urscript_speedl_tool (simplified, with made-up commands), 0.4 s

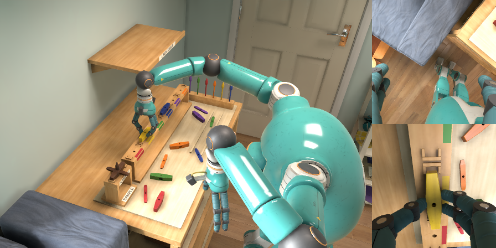R -132 915 1201, -1 100 -10, 95 -3 -32, 17, tips 0 -17 145, 12 16 147, -12 17 147. L 110 771 683, 0 100 0, -23 0 97, 126, tips 0 75 145, 12 -74 147, -12 -74 147. Base. Camera 1063, 3 59 81, 100 -4 0

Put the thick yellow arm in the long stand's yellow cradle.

right: speedl(in_tool([0.008, -0.005, 0.011, 0.01, 0.15, 0.10]), a=5)
right: rq_move(251)
right: set_thumb([0.000, 0.000, 0.000])
right: set_index([0.000, 0.000, 0.000])
right: set_middle([0.000, 0.000, 0.000])
left: speedl(in_tool([0.000, 0.000, 0.000, 0.00, 0.00, 0.00]), a=5)
left: rq_move(0)
left: set_thumb([0.000, 0.000, 0.000])
left: set_index([0.000, 0.000, 0.000])
left: set_middle([0.000, 0.000, 0.000])
set_base([0.000, 0.000, 0.000])
